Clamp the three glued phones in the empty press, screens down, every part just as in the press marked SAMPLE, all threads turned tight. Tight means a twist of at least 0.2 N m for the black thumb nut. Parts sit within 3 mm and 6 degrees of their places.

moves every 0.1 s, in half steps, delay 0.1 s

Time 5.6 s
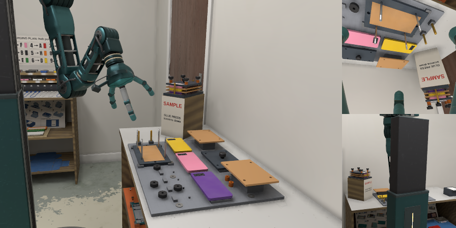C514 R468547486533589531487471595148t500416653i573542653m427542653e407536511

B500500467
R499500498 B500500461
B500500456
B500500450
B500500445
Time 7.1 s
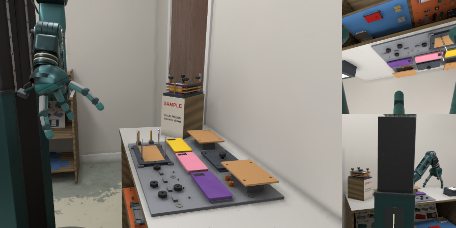C514 R431548433545589504550471582148t500416653i573542653m427542653e400536492

B500500412
B500500412
B500500412
B500500412
B500500414
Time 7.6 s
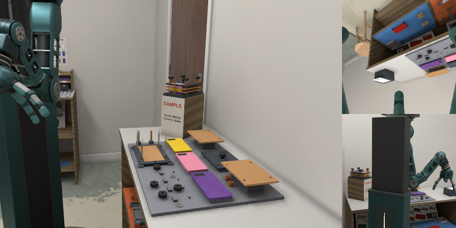C514 R403548420544589489573471562148t500416653i573542653m427542653e392536485

B500500416
B500500419
B500500421
B500500425
B500500428
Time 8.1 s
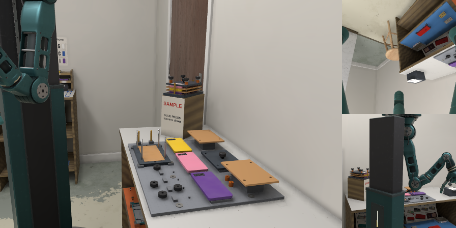C514 R374548416539589476588471537148t500416653i573542653m427542653e383536482

B500500433
B500500437
B500500442
B500500447
R502500499 B500500452
